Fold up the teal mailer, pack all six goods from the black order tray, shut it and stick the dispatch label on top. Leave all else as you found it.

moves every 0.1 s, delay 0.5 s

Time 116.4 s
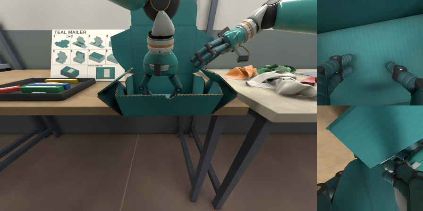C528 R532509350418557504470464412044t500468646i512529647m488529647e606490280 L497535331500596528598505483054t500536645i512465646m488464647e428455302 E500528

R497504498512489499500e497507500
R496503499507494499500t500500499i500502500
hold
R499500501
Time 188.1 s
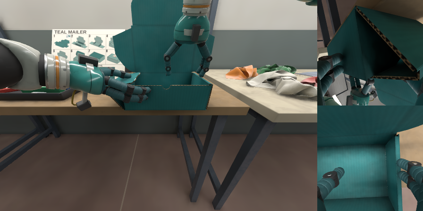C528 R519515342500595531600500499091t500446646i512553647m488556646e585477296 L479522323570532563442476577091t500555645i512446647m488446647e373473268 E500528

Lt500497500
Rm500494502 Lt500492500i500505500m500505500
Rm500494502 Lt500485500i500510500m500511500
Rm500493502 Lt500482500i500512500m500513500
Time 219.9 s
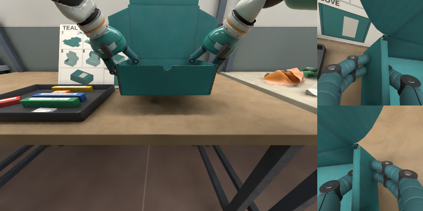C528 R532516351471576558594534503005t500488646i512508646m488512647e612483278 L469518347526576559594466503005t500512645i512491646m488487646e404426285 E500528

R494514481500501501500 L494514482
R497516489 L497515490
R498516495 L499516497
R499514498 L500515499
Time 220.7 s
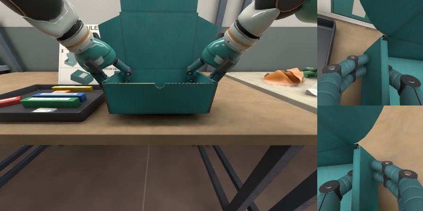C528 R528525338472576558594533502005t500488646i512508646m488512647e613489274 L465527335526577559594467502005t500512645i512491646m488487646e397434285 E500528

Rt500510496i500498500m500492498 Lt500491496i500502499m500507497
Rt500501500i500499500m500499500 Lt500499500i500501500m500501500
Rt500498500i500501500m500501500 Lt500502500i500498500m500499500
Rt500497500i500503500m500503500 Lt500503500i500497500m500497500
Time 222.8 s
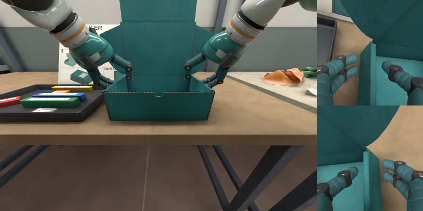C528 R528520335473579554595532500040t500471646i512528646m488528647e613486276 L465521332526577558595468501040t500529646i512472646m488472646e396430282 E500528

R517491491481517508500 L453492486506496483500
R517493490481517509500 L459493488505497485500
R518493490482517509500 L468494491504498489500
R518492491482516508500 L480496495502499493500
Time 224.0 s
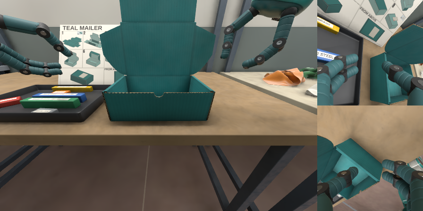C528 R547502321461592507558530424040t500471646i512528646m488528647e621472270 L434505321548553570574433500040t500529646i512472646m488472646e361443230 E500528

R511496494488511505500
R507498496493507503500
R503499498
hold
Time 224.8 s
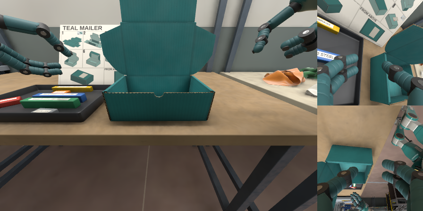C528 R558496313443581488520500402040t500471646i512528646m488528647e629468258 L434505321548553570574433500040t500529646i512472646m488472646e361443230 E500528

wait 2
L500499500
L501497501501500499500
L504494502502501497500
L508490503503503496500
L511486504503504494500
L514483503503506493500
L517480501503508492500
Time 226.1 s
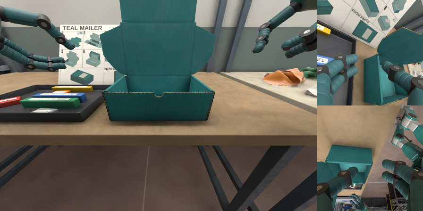C528 R558496313443581488521501402040t500471646i512528646m488528647e629469258 L438500322554546570569428494040t500529646i512472646m488472646e361443231 E500528

L522488484494516497500e502497508
L519494480492517500500e501499508
L514501478490516503500e501500509
L509506478488515507500e501499509
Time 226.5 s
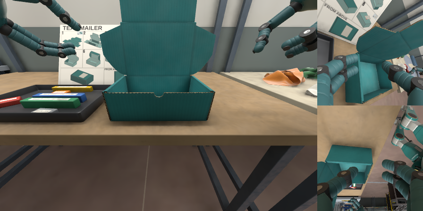C528 R558496313443581488521501402040t500471646i512528646m488528647e629469258 L446491322567537564559422483040t500529646i512472646m488472646e361442233 E500528

L502512480486512511500e502499510
L494516483485509515500e502500510
L486518488486505518500e503499509
L479520494487500521500e502501509
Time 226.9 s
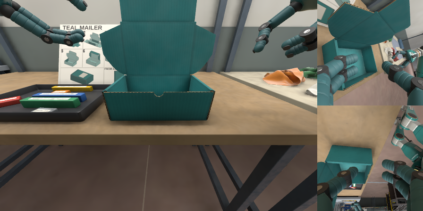C528 R558496313443581488521500402040t500471646i512528646m488528647e629468258 L457486313584538540550417475040t500529646i512472646m488472646e362440237 E500528

L473519501489495524500e502501509
L468517506491491524500e503502510
L465512511493488524500e502502509
L463509515496484523500e502504509
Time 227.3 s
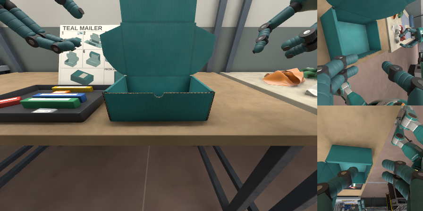C528 R558496313443581488521501402040t500471646i512528646m488528647e629469258 L456493304579559515561423483040t500529646i512472646m488472646e363440241 E500528

L462504518499482522500e502503508
L462500519501480520500e502504508
L465496519503480517500e501503506
L469494517504481515500e501501505
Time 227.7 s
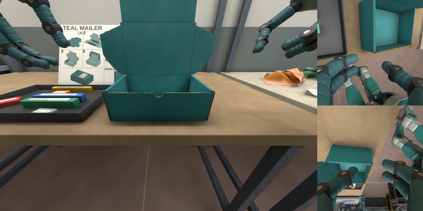C528 R558496313443581488521501402040t500471646i512528646m488528647e629469258 L445500304557582509582443498040t500529646i512472646m488472646e364441243 E500528

L472492515505482513500e502502506
L476492512505484510500e501503504
L480492510505487508500e500502502
L486493508504490506500e500503503
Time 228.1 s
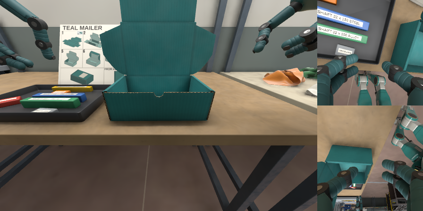C528 R558496313443581488521501402040t500471646i512528646m488528647e629468258 L427503311523596516594473523040t500529646i512472646m488472646e365442247 E500528

L491495505503493504500
L495498503
hold
L500500500500500500500
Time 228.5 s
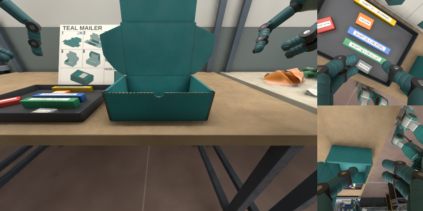C528 R558496313443581488521500402040t500471646i512528646m488528647e629469258 L414500318498597525588489546040t500529646i512472646m488472646e365443248 E500528

hold
hold
hold
hold
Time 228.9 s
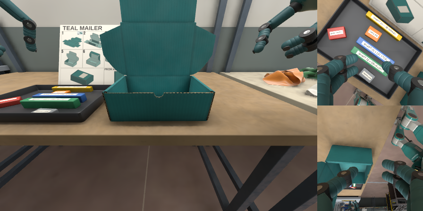C528 R558496313443581488521501402040t500471646i512528646m488528647e629469258 L409498321489595529583492555040t500529646i512472646m488472646e365444249 E500528

L500500499
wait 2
L502504502498493498500
L503508505497486496500t500501500m500499500
L504511508496481495500
L504512509495477494500
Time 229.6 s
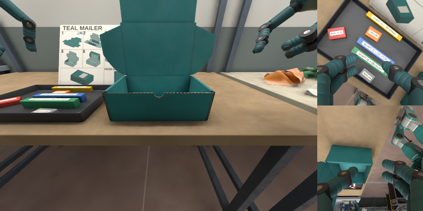C528 R558496313443581488521500402040t500471646i512528646m488528647e629469258 L409498320489595529583492555040t500529646i512472646m488472646e365444249 E500528

L505514509494475494500
L505514508494474494500t500501500i500499500m500499500
L505514509494474493500
L504514509495474493500
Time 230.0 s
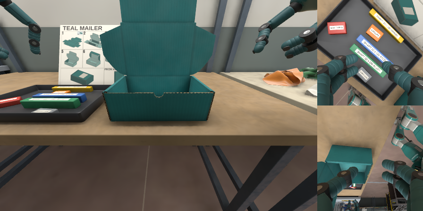C528 R558496313443581488521500402040t500471646i512528646m488528647e629469258 L410500322489597523571491570041t500529646i512472646m488472646e367446254 E500528

L504513509495475494500
L504512508495477494500t500501500i500499500m500499500e506504510
L503511506496481495500
L502507505497487497500
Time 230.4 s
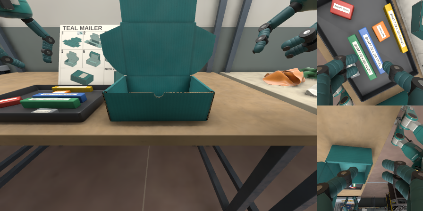C528 R558496313443581488521500402040t500471646i512528646m488528647e629469258 L412506325491599512543493590042t500530646i512472646m488471646e369449261 E500528

L501504502498493498500
hold
L500500500
hold
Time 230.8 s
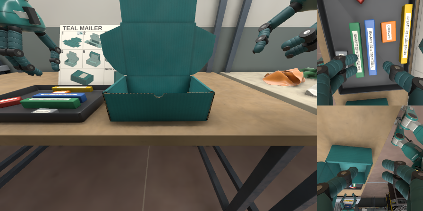C528 R558496313443581488521501402040t500471646i512528646m488528647e629469258 L414511329498600502507498600043t500531646i512471646m488470646e373453267 E500528

L500502500t500497500i500503500m500504500
L498511501t500493498i500505499m500505499
L497522502t500497500i500503500m500503500
L497528502t500495500i500504500m500504500
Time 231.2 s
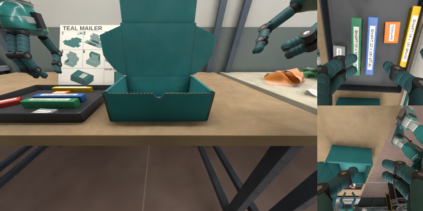C528 R558497313443581488521501402040t500471646i512528646m488528647e629469258 L415513330500600500498500600044t500531646i512470646m488470646e373454268 E500528

L497528502i500504501m500504501
L499523501t500492498i500506499m500506499
L499519500t500499500i500502500m500502500
L499514501t500492498i500506498m500506498
L500511502t500502502i500499501m500499501
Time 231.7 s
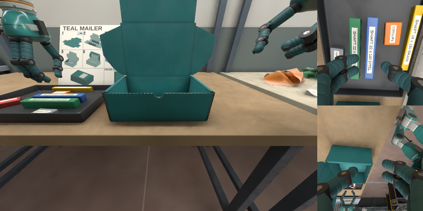C528 R558497313443581488521501402040t500471646i512528646m488528647e629469258 L414518330500600500498500600036t500527645i512474646m488474646e373456269 E500528

L501508502t500502501
L500508502
L500510501i500498501m500498501
L500509500t500501500i500498500
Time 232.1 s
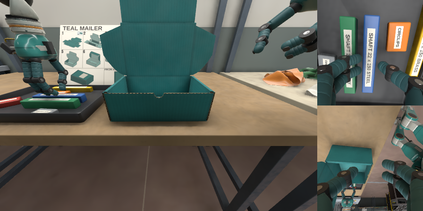C528 R558497313443581488521501402040t500471646i512528646m488528647e629469258 L413529331500600500498500600026t500522644i512478646m488478646e374461269 E500528

L500507499i500499500
hold
hold
hold
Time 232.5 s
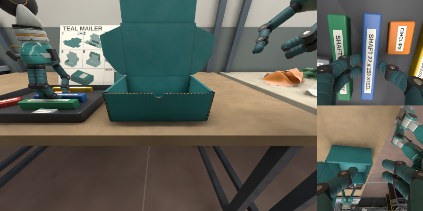C528 R558497313443581488521501402040t500471646i512528646m488528647e629469258 L413532332500600500498501600028t500523645i512478647m488478647e374462270 E500528

L500507500
L500506502
L499506502
L499505503
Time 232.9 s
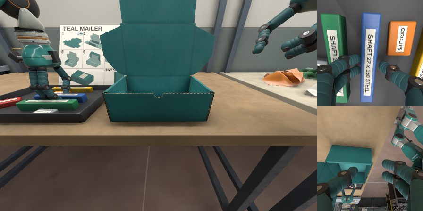C528 R558497313443581488521501402040t500471646i512528646m488528647e629469258 L413533332500600499498501600029t500524646i512477647m488477647e374463270 E500528

Lm500501500
hold
Li500501500
Li500502500
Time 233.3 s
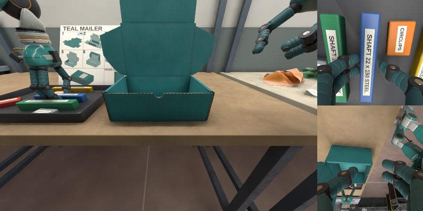C528 R558497313443581488521501402040t500471646i512528646m488528647e629469258 L413533332501600499498501600030t500524646i512476647m488476647e375463271 E500528

Lm500502499
hold
Lt500496500
Lt500495500i500501500m500501500
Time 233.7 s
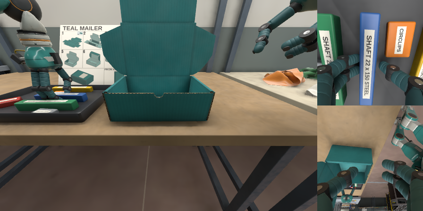C528 R558496313443581488521501402040t500471646i512528646m488528647e629469258 L413534333500600499498501600030t500524646i512476647m488476647e375463271 E500528

Lt500495500
Lt500499500i500502500
Lt500494497i500508498m500507498
Lt500484493i500516495m500515495
Lt500474486i500523490m500523491
Lt500474486i500523491
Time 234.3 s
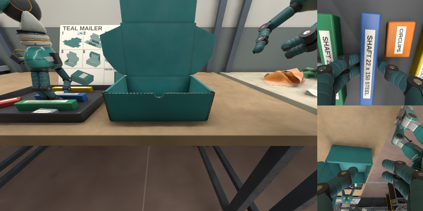C528 R558496313443581488521501402040t500471646i512528646m488528647e629469258 L413534333500600500498500600027t500521645i512477647m488477647e375463271 E500528

Lt500473486i500523491m500523492
hold
Lm500522491
L501499500
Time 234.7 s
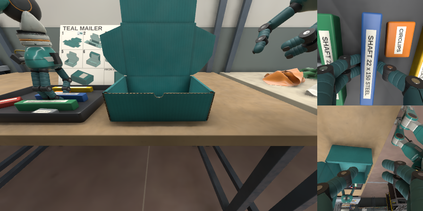C528 R558496313443581488521501402040t500471646i512528646m488528647e629469258 L413534333500600500498500600021t500517644i512479646m488479646e375463271 E500528

L501497500
L500490500
L500480500
L500474500
L500470500
L500467500
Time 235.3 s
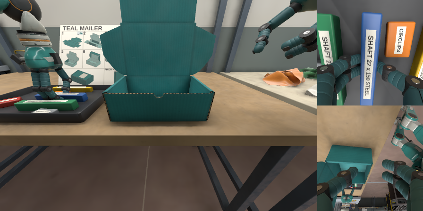C528 R558496313443581488521500402040t500471646i512528646m488528647e629469258 L413534333500600500498500600020t500517644i512480646m488480646e375463271 E500528

L500467500
L500472500e501488500
L500478500e501490500
L500488500e501493500
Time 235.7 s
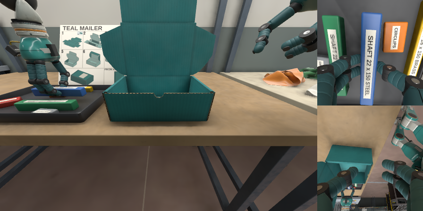C528 R558496313443581488521501402040t500471646i512528646m488528647e629469258 L413527333500600500498500600020t500517644i512480646m488480646e374461270 E500528

R500499500 L500495500e500496499
hold
hold
L514498500
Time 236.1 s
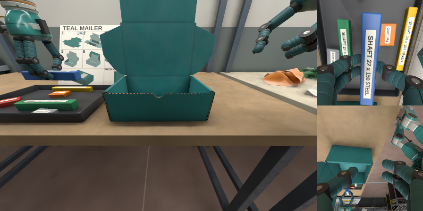C528 R558496313443581488521500402040t500471646i512528646m488528647e629469258 L413513333500600500498500600020t500517644i512480646m488480646e374454270 E500528

L529497500
L542497498
L548497494500501500500
L551498487
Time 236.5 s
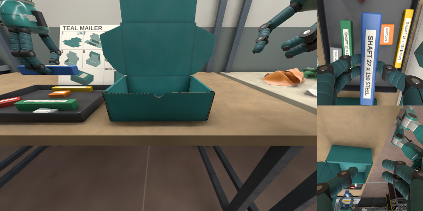C528 R558496313443581488521500402040t500471646i512528646m488528647e629469258 L413511333500600500498500600020t500517644i512480646m488480646e374453269 E500528

L550498481
L549498479
L549498481501500499500
L551499486e527501521
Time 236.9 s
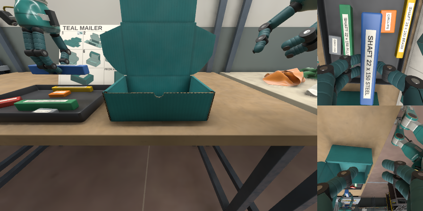C528 R558496313443581488521500402040t500471646i512528646m488528647e629469258 L426511332500600500498500600020t500517644i512480646m488480646e380455276 E500528

L552499492501500499500e533499523
L552499498502500500500
L553498502502500500500
L552498504503500499500
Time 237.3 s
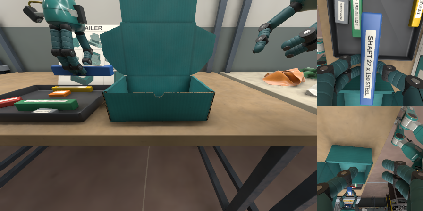C528 R558496313443581488521500402040t500471646i512528646m488528647e629469258 L445511325500600500499500600020t500517644i512480646m488480646e386456282 E500528

L551500506503500499500
L548507507504500499500
L542515508505500500500
L525527509505500500500
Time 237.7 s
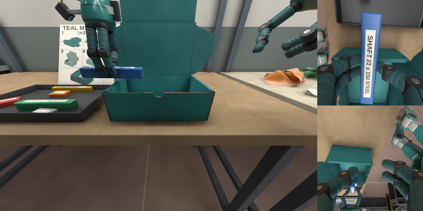C528 R558496313443581488521500402040t500471646i512528646m488528647e629468258 L468511322500600502499497600020t500517644i512480646m488480646e400456292 E500528

L509535509504501499500
L500533507503500499500
L499525504502500500500
L499520502
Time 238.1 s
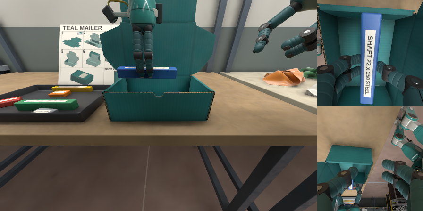C528 R558496313443581488521500402040t500471646i512528646m488528647e629468258 L490512325500600507499493600020t500516644i512480646m488480646e419458300 E500528

L500517500
L499510500
L500503500t500480491i500518494m500517494
L500500500t500493497i500506498m500506498
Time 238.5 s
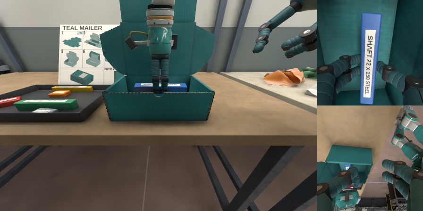C528 R558496313443581488521500402040t500471646i512528646m488528647e629468258 L497527329500599513499487599020t500516644i512480646m488480646e426466301 E500528

Lt500501500i500499500m500499500
Lt500502500i500498500m500498500
Lt500502500i500498500m500498500
Lm500498500
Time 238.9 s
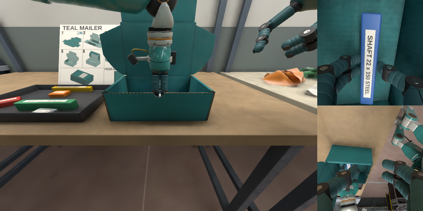C528 R558496313443581488521500402040t500471646i512528646m488528647e629468258 L497533330500599514499486599020t500516644i512480646m488480646e426469301 E500528

Lt500499499i500499500
Lm500501500
Lm500501500
hold
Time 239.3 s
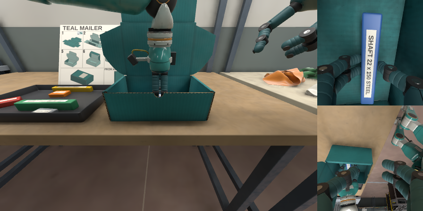C528 R558496313443581488521500402040t500471646i512528646m488528647e629469258 L497533330500599514499486599025t500520645i512478646m488478646e426469301 E500528

Lt500498499
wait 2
L500487499
L500472496t500498499
L499462489497500500500
L494461482494500500500t500503501e492477499
L477468484494500500500t500504502m500499500
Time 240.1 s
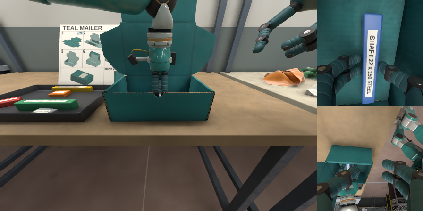C528 R558496313443581488521500402040t500471646i512528646m488528647e629469258 L497534330500599514499486599026t500520644i512477646m488478646e426469301 E500528

L460480489495500500500t500505502
L449491494496500500500
L445497496497500500500
L444499497497500501500
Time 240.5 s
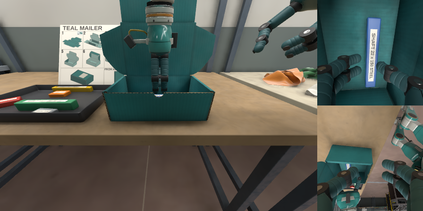C528 R558496313443581488521500402040t500471646i512528646m488528647e629469258 L496519325500600509499491600025t500519643i512477646m488478646e424461301 E500528

L445498498497500501500t500502500i500498500m500498500
L445498498
R500500500499500500500 L445500498498500500500t500505500i500496500m500496500
L445500499e465492469
